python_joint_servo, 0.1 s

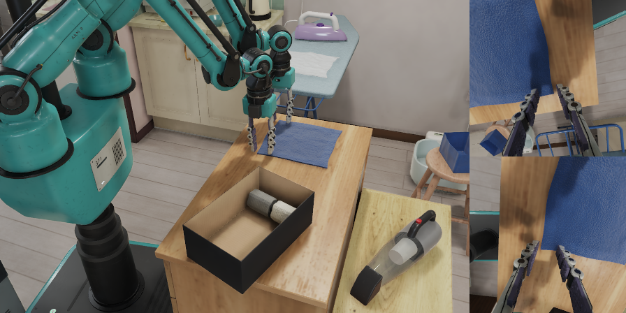R joints -38 54 145 -2 88 -41, 499 174 28, 5 -1 -100, 98 -19 5, 38. L joints 20 50 153 2 87 -121, 531 358 28, 5 -1 -100, -98 18 -5, 38. Torso joints 166. Camera 670 -848 715, -20 80 -57, 98 22 -4
right.servo_j([-0.661, 0.950, 2.537, -0.038, 1.531, -0.722])
right.gripper.move(0.038)
left.servo_j([0.357, 0.866, 2.673, 0.028, 1.522, -2.111])
left.gripper.move(0.038)
torso.move(0.166)

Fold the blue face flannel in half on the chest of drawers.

right.servo_j([-0.661, 0.966, 2.548, -0.038, 1.531, -0.722])
left.servo_j([0.357, 0.884, 2.686, 0.028, 1.523, -2.111])
